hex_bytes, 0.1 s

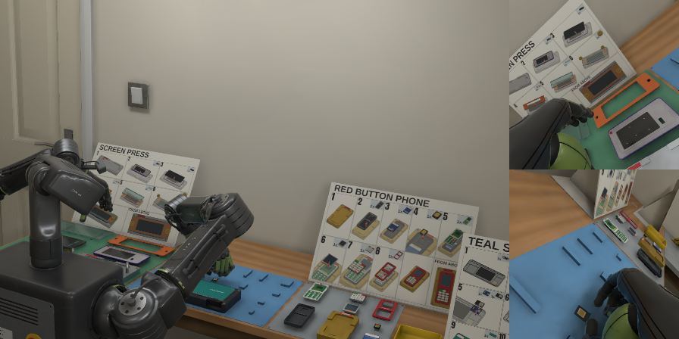R -72 713 1539, 0 100 0, 98 0 -20, 8, tips 17 31 106, 18 63 108, 6 44 75, -10 40 66, -21 39 59. L -432 580 1651, 0 100 0, -41 0 -91, 96, tips 15 12 123, 21 -106 124, 4 -106 125, -13 -107 122, -28 -104 102. Base. Camera 726, 1 25 97, 100 -6 0

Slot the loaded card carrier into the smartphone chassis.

80180081F800800800ECA800800800800800800800800800800800800800800800800800800800800800000800800800800800800800800800800800800800800800800800800
